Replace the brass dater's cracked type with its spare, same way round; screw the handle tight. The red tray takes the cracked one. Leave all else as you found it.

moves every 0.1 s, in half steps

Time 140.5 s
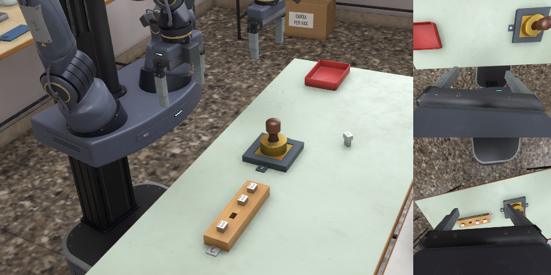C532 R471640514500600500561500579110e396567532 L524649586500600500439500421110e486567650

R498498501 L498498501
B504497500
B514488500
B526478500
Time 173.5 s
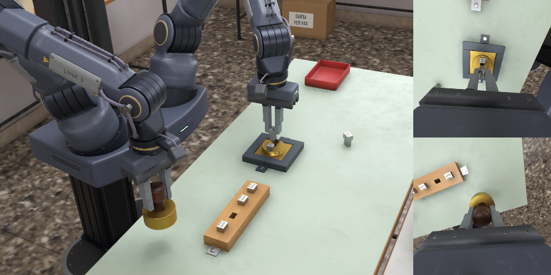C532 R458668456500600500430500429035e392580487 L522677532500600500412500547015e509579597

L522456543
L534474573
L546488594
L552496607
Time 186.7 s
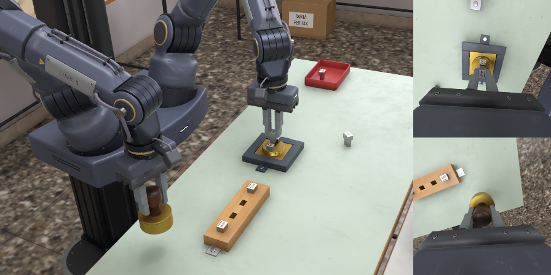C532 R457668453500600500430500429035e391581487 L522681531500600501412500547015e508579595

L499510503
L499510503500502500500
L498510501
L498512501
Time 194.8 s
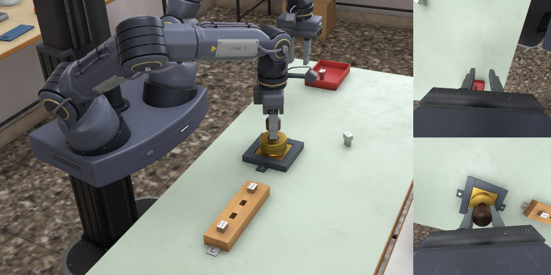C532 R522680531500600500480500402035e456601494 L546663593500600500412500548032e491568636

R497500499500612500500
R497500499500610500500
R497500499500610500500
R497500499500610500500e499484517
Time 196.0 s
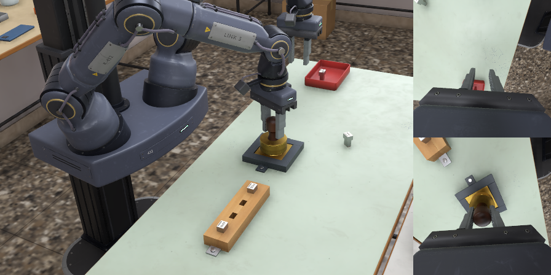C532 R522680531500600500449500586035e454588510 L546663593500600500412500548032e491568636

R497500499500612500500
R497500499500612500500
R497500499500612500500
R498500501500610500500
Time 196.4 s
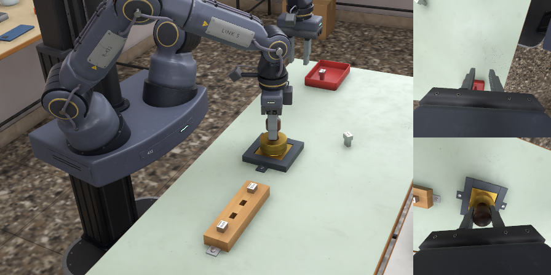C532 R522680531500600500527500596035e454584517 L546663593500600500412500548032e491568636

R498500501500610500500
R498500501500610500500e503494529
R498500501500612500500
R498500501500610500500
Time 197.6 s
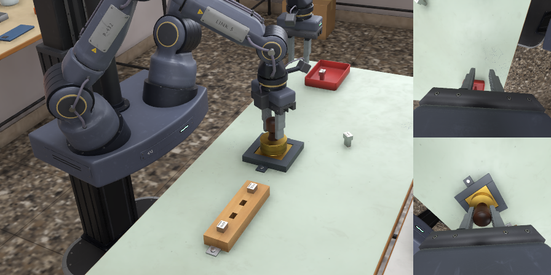C532 R522680531501600500545500411035e455581540 L546663593500600500412500548032e491568636

R497500499501602502510
R497500499501566502508
hold
hold
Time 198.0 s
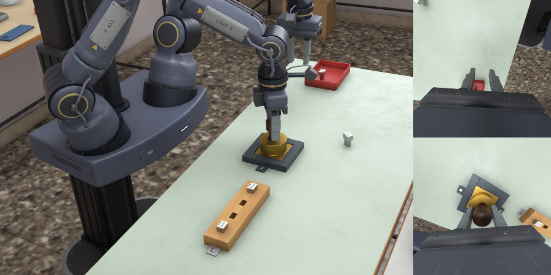C532 R522680531500600500507500400045e455582546 L546663593500600500412500548032e491568636

R497500499500500500500
hold
R498498501
hold
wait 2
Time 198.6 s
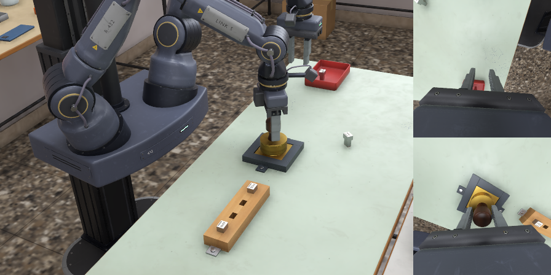C532 R522680531500600500507500400043e456582546 L546663593500600500412500548032e491568636

R497498499500454500500
R497498499500410500500
R499498498500390500500
R497500499500390500500
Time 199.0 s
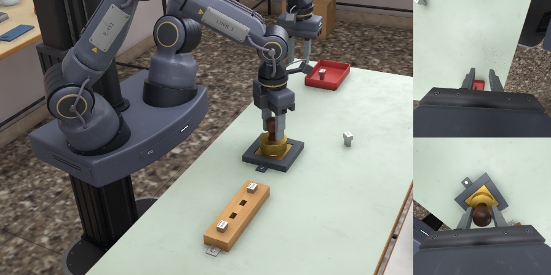C532 R522680531500600500554500416043e455581540 L546663593500600500412500548032e491568636

R497500499502388499500
R497498499502390499500
R497498499500390500500
R497498499500390500500
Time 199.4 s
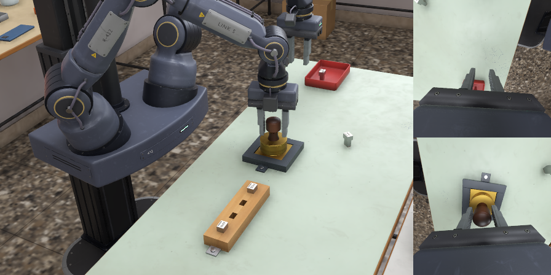C532 R522680531500600500598500482043e454581532 L546663593500600500412500548032e491568636

R499498498500390500500
R497498499500390500500
R498498501500390500500
R497500499500388500500
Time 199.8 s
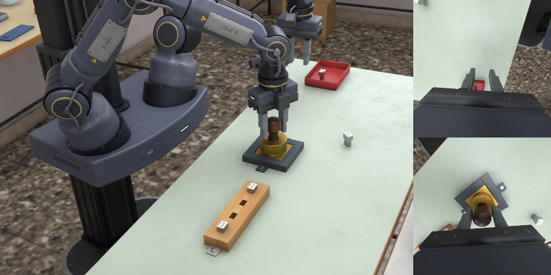C532 R522680531500600500582500557043e454582524 L546663593500600500412500548032e491568636

R497500499500388500500
R497500499500390500500
R497498499500390500500
R497498499500388500500
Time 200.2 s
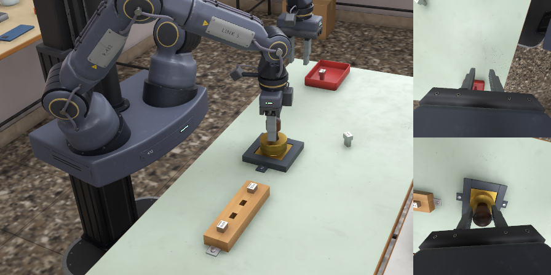C532 R522680531500600500515500599043e454584517 L546663593500600500412500548032e491568636

R498498501500390500500
R498500501500392500500
R497500499500390500500
R497498499500390500500
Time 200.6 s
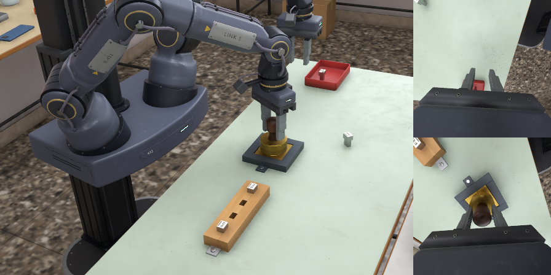C532 R522680531500600500440500580043e454587511 L546663593500600500412500548032e491568636

R497498499500390500500
R497498499500388500500
R497500499500390500500
R498500501500390500500
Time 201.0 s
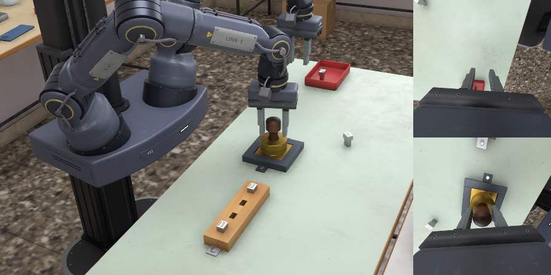C532 R522680531500600500401500513043e455591505 L546663593500600500412500548032e491568636

R498498501500390500500
R497498499500390500500
R497500499500388500500e503528469
R497500499500388500500
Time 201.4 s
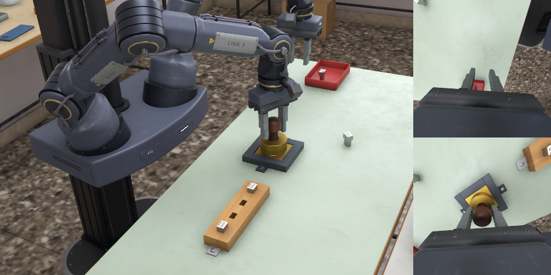C532 R522680531500600500422500438043e455596499 L546663593500600500412500548032e491568636

R497498499500388500500
R498498501500390500500
R498498501502388499500
R497498499502396499500
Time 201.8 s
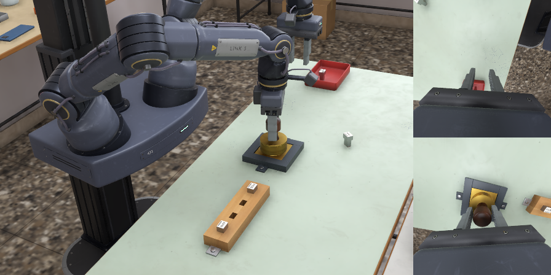C532 R522680531500600500490500400043e456600494 L546663593500600500412500548032e491568636

R497500499500434500500
R498500501500474500500
R498498501
R497498499500500500482
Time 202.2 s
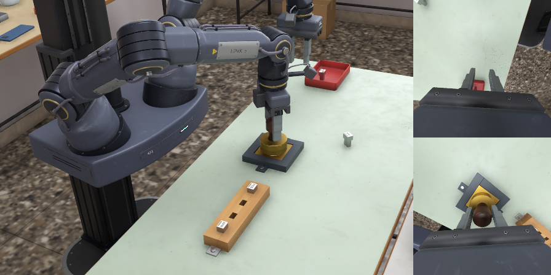C532 R522680531500600500520500402043e456602493 L546663593500600500412500548032e491568636

hold
hold
hold
hold
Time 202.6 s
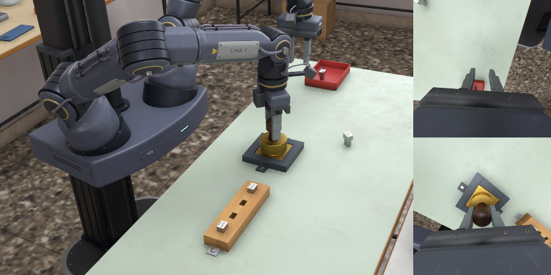C532 R522680531500600500520500402035e456602493 L546663593500600500412500548032e491568636

hold
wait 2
R499498498500546500500
R499498498500590500500
R497498499500612500500e497482517
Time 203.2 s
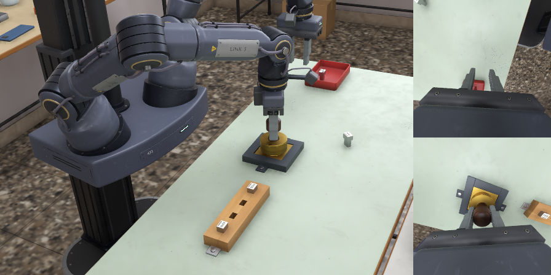C532 R522680531500600500480500402035e456600495 L546663593500600500412500548032e491568636

R497498499500612500500
R497498499500612500500
R497498499500610500500
R497498499500614500500
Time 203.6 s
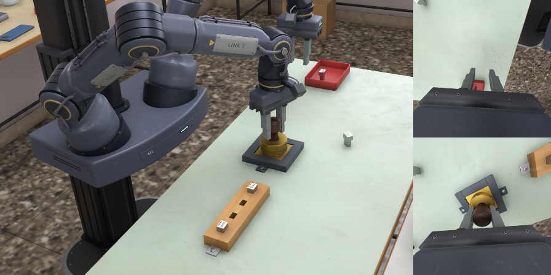C532 R522680531500600500416500446035e455596499 L546663593500600500412500548032e491569636

R497498499500612500500
R497498499500610500500
R497498499498612501500
R497498499498610501500
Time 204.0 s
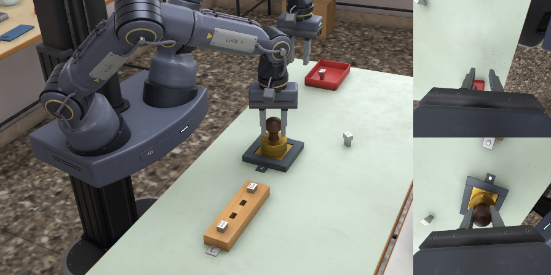C532 R522680531500600500403500523035e455591505 L546663593500600500412500548032e491569636

R497498499498614501500
R497498499500610500500
R497498499500610500500e501488523
R497498499500610500500
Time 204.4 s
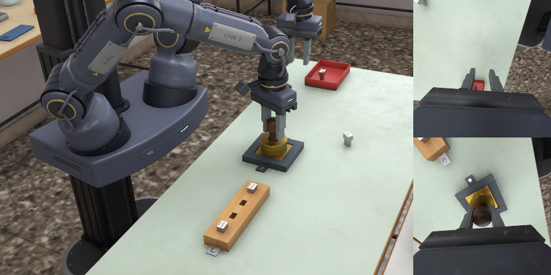C532 R522681531500600500449500586035e454588511 L546663593500600500412500548032e491569636

R497498499500612500500
R497498499500610500500
R497498499500610500500
R497498499500612500500
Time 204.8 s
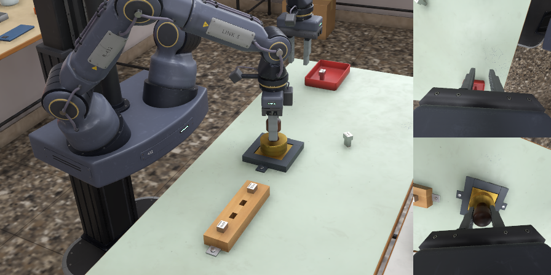C532 R522681531500600500526500597035e454585517 L546663593500600500412500548032e491569636

R497498499500612500500
R498498501500612500500
R498498501500610500500
R498498501500614500500
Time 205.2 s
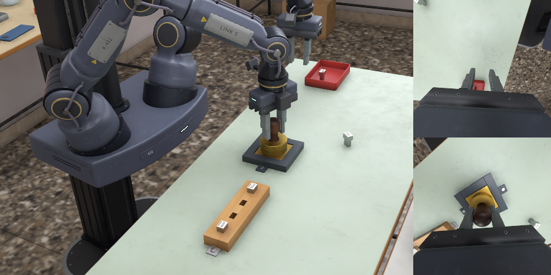C532 R522681531500600500588500548035e454583525 L546663593500600500412500548032e491569636

R497498499500610500500
R497498499500610500500
R497498499500610500500
R497498499500612500500
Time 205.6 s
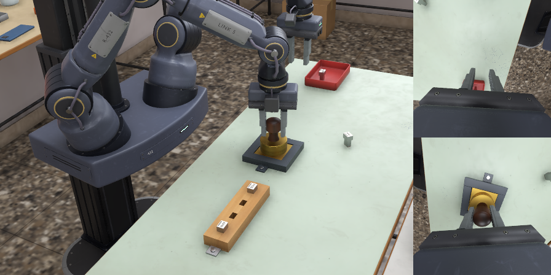C532 R522681531500600500596500471035e455581533 L546663593500600500412500548032e491569636

R497498499500612500500
R497498499500612500500
R497498499500612500500
R497498499500610500500
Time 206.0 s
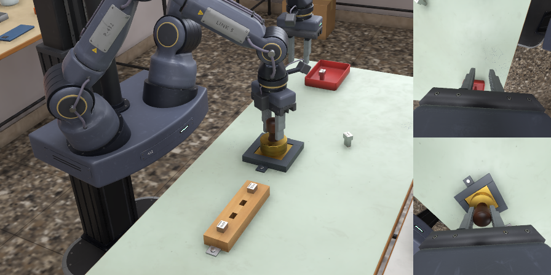C532 R522681531500600500546500411035e455582541 L546663593500600500412500548032e491569636

R497498499500604500510e507506532
R497498499500566500508
R497498499500526500500
hold
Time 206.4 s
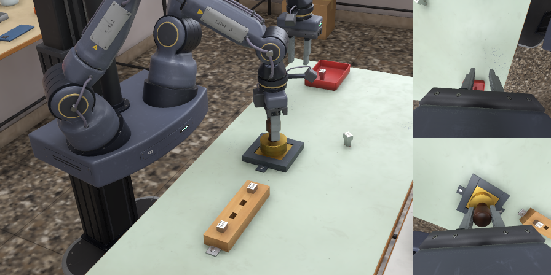C532 R522681531500600500507500400042e456582546 L546663593500600500412500548032e491569636

hold
hold
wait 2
R498498501500454500500
R498498501500410500500
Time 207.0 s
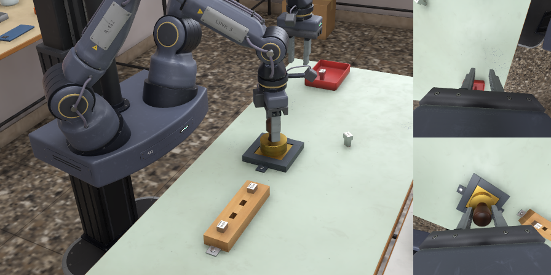C532 R522681531500600500519500402043e456582545 L546663593500600500412500548032e491569636

R499498498500392500500
R497500499500390500500
R497500499500388500500
R497498499500388500500
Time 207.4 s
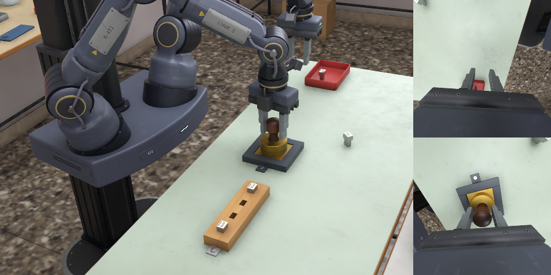C532 R522681531500600500583500444043e455581536 L546663593500600500412500548032e491569636

R497498499500388500500
R497498499500388500500
R497498499502388499500
R497498499502392499500
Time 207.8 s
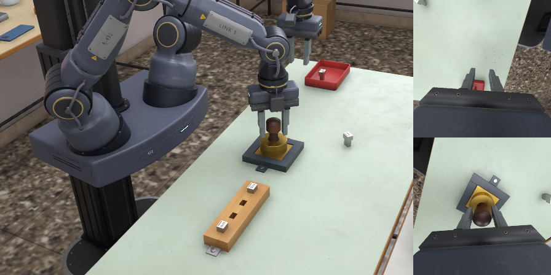C532 R522681531500600500598500521043e454582528 L546663593500600500412500548032e491569636

R497498499500388500500
R497500499500386500500
R498500501500388500500
R497500499500390500500
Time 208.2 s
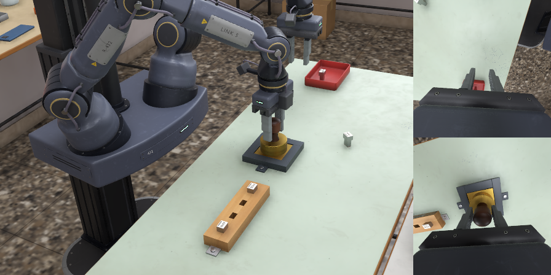C532 R522681531500600500553500585043e454583521 L546663593500600500412500548032e491569636

R498498501500390500500
R497498499500388500500
R497498499500388500500
R497500499500390500500
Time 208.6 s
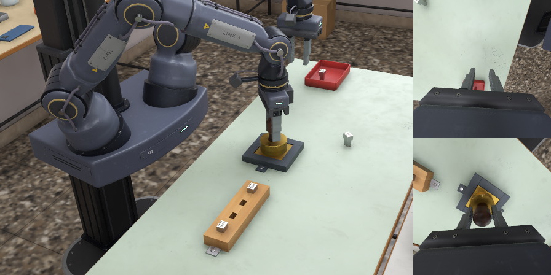C532 R522681531500600500476500597043e454586514 L546663593500600500412500548032e491569636

R497500499500388500500
R497498499500388500500
R497498499500388500500e503522465
R498498501500390500500
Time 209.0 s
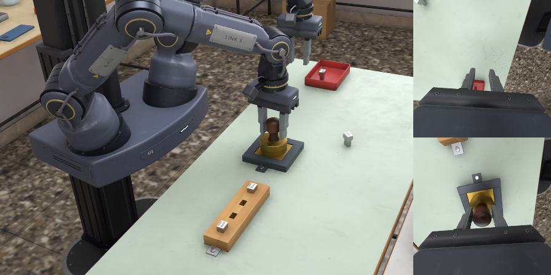C532 R522681531500600500414500551043e455589507 L546663593500600500412500548032e491569636

R500500500500388500500
R497498499500390500500
R497498499502388499500
R497500499502388499500
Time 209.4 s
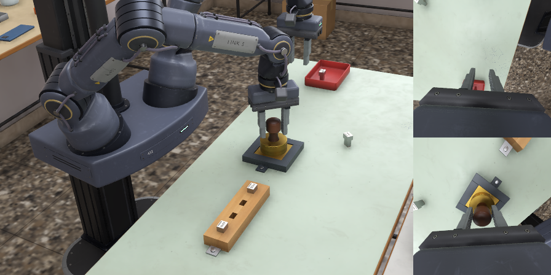C532 R522681531500600500404500472043e455594501 L546663593500600500412500548032e491569636

R498500501500390500500
R497498499500388500500
R498498501500388500500
R497500499500390500500
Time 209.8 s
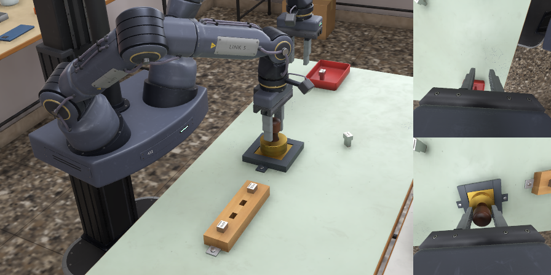C532 R522681531499600500452500412043e456598497 L546663593500600500412500548032e491569636

R498498501502390499500
R497498499502398499500e503528476
R497500499500432500500
hold
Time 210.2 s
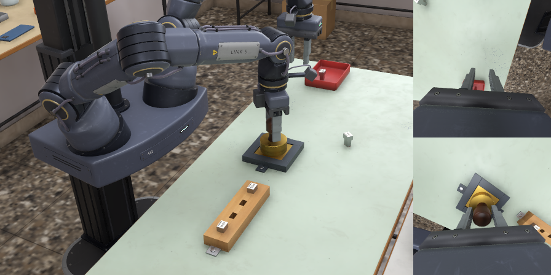C532 R522681531500600500518500402043e456603493 L546663593500600500412500548032e491569636

hold
R498498501499500498482
hold
hold
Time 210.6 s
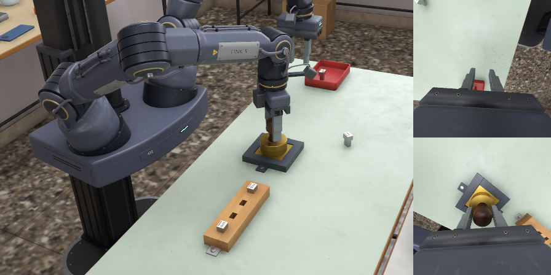C532 R522681531500600499520499402043e456603493 L546663593500600500412500548032e491569636

hold
hold
hold
hold
hold
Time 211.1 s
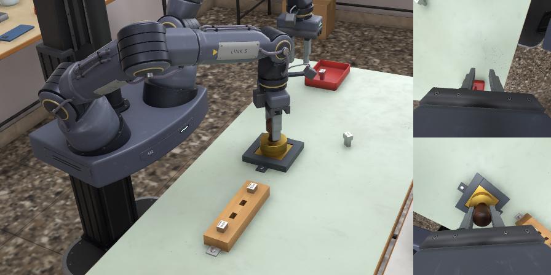C532 R522681531500600499520499402035e456603493 L546663593500600500412500548032e491569636

R497498499502544499500
R497498499502588499500
R497498499500606500500
R497500499500610500500
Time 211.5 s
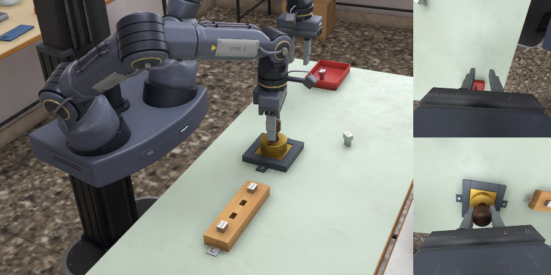C532 R522681531500600500462500407035e456599496 L546663593500600500412500548032e491569636

R497498499500608500500
R497498499500608500500
R497498499500610500500
R497498499500608500500e499484517
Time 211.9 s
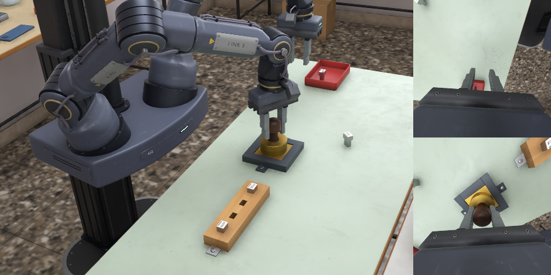C532 R522681531500600500408500461035e455595500 L546663593500600500412500548032e491569636

R497498499500610500500
R497498499500610500500
R497498499500608500500
R497498499500608500500
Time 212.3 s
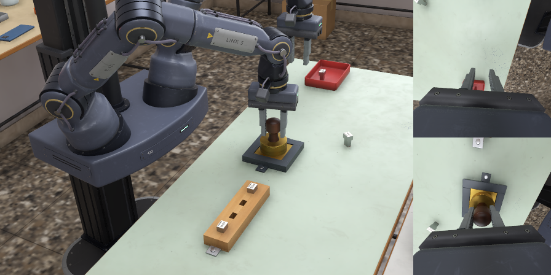C532 R522681531500600500407500537035e455591505 L546663593500600500412500548032e491568636

R497498499500610500500
R497498499500610500500
R497498499498608501500
R497498499498608501500
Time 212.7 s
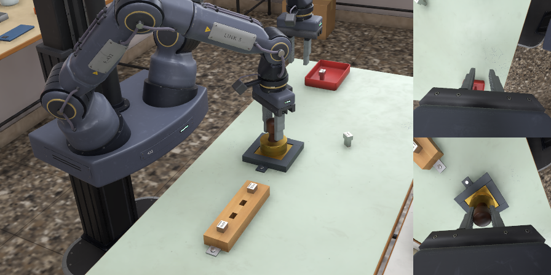C532 R522681531500600500461500592035e454587511 L546663593500600500412500548032e491568636

R497498499500608500500
R497498499500608500500
R497498499500608500500
R497498499500608500500
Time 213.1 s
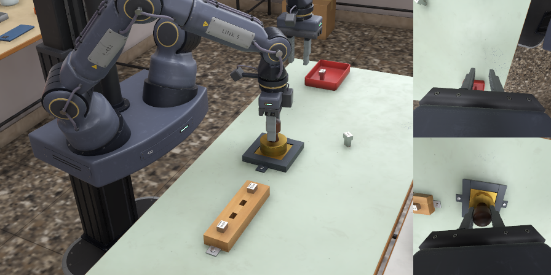C532 R522681531500600500538500593035e454584518 L546663593500600500412500548032e491568636

R497498499500606500500
R497498499500608500500
R497498499500610500500e503496529
R497498499500608500500
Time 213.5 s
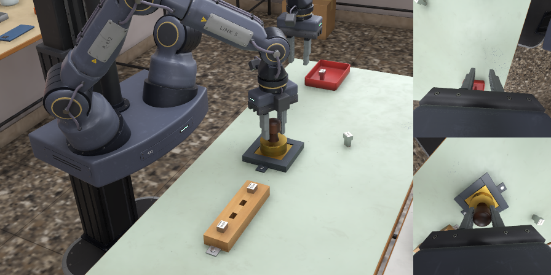C532 R522681531500600500592500539035e454582525 L546663593500600500412500548032e491568636

R497498499500608500500
R497498499500608500500
R497498499500608500500
R497498499500606500500
